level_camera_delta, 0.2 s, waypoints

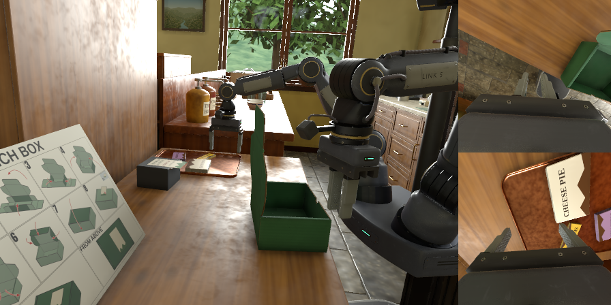R 2 335 1314, 0 100 0, -97 0 25, 102. L 210 242 564, 1 100 0, -29 0 96, 26. Base. Camera 419, 1 26 97, 100 -5 0

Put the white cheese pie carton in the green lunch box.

R500500500 L500500500 B502492510
